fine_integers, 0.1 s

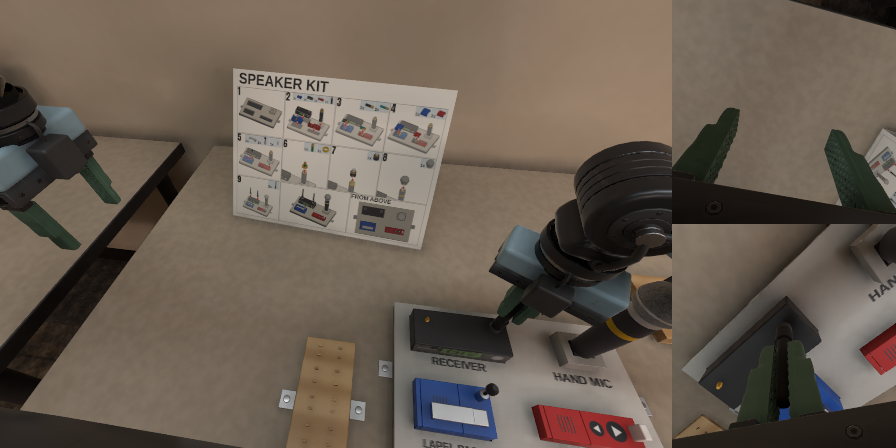R 405 -205 114, 0 0 -100, -50 -87 0, 9. L 414 360 212, 0 0 -100, 100 0 0, 69. Base. Camera 207 10 482, 66 9 -75, 13 -99 0
40541,-20504,11428,-30354,8043,-49,854,41434,35966,21154,-22159,-22244,-17,6919,0,0,0

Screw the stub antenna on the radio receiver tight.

40637,-20486,11428,-27572,15010,-111,0,41463,35968,21189,-22161,-22251,-21,6919,-2,0,0
